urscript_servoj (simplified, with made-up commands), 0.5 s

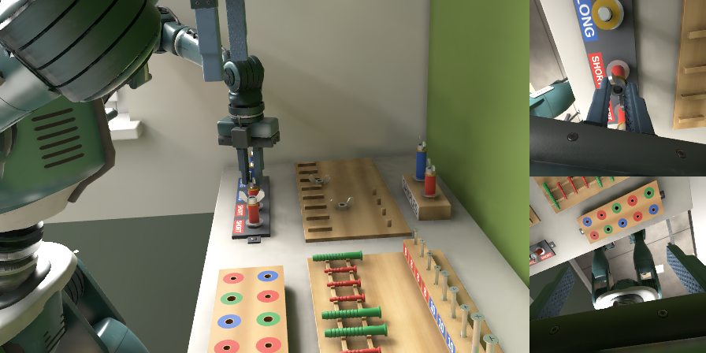R joints 113 20 -68 97 -62 115 -92, 349 -50 1229, 0 0 -100, 0 -100 0, 110. L joints 40 97 -53 137 84 -78 -58, 273 355 927, 0 0 -100, 98 -19 0, 17. Torso joints 402. Base. Camera 512 -681 1333, -19 92 -36, 98 18 -7
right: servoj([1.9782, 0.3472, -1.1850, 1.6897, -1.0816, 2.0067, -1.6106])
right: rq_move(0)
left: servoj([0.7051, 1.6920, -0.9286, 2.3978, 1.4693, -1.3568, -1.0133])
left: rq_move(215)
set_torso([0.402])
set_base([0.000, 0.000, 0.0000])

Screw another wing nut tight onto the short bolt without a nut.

right: servoj([1.9775, 0.3475, -1.1852, 1.6906, -1.0819, 2.0062, -1.6104])
left: servoj([0.7443, 1.6888, -0.9670, 2.3982, 1.4652, -1.3606, -2.1779])
left: rq_move(227)
